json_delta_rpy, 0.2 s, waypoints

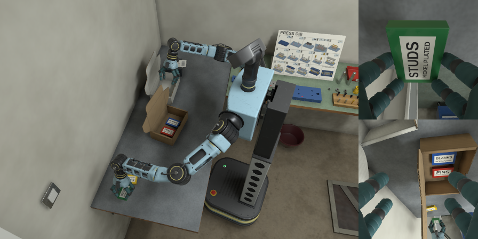R 561 -128 244, 4 42 -91, -100 9 0, 68, tips 19 -42 131, 19 43 131, -19 42 131, -19 -42 131. L 491 572 82, -5 31 -95, -99 -15 0, 50, tips 19 32 131, 19 -34 131, -19 -26 130, -19 25 130. Base. Camera -102 936 1462, 30 -53 -79, -90 -43 -6

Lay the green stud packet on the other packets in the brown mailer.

{"right": {"position": {"x": -0.1, "y": 0.0, "z": 0.0}, "thumb": {"thumb_x": 0.0, "thumb_y": 0.2, "thumb_z": 0.0}, "index": {"index_x": 0.0, "index_y": 0.1, "index_z": 0.0}, "middle": {"middle_x": 0.0, "middle_y": 0.1, "middle_z": 0.0}, "ring": {"ring_x": 0.0, "ring_y": -0.5, "ring_z": 0.0}}, "left": {"position": {"x": -1.5, "y": -38.6, "z": 3.7}, "rotation": {"roll": -0.1, "pitch": 0.1, "yaw": -8.0}, "grip": 0.32, "thumb": {"thumb_x": 0.0, "thumb_y": -5.0, "thumb_z": -1.0}, "index": {"index_x": 0.0, "index_y": 8.0, "index_z": -1.0}, "middle": {"middle_x": 0.0, "middle_y": 1.0, "middle_z": 0.0}, "ring": {"ring_x": 0.0, "ring_y": 0.9, "ring_z": 0.1}}, "base": {"forward": -0.1, "left": 0.0, "turn_left": 0.0}}
